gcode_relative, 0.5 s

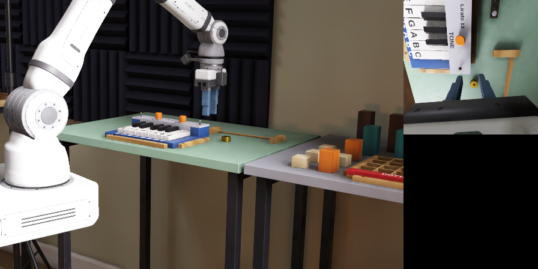R 609 21 865, -1 0 -100, 93 36 -1, 34. Base. Camera -552 -1255 1119, 65 73 -18, 75 -66 3

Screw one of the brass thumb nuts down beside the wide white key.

G91 G1 X22.1 Y-42.9 Z-24.5 A0.0 B0.2 C2.4 S34.2
